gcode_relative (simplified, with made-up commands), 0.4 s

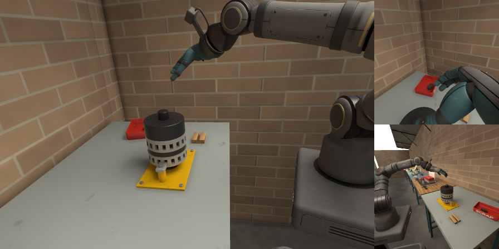R 499 127 295, 64 35 -68, 48 -88 0, 65, tips 13 0 104, 18 77 105, 3 78 105. Camera 203 611 390, 45 -80 -39, -88 -46 -7

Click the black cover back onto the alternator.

M2
